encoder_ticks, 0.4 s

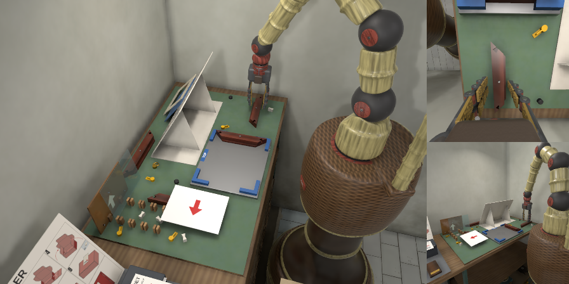R joints 54 12 36 102 0 30 -127, 317 -397 72, 0 -1 -100, 95 -30 1, 50. Torso joints 297. Base. Camera 576 845 1035, -3 -72 -69, -100 7 -3
2665,2184,2456,3206,2049,2387,606,50,297,0,0,2048

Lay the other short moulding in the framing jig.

2665,2194,2460,3201,2049,2379,606,50,297,0,0,2048
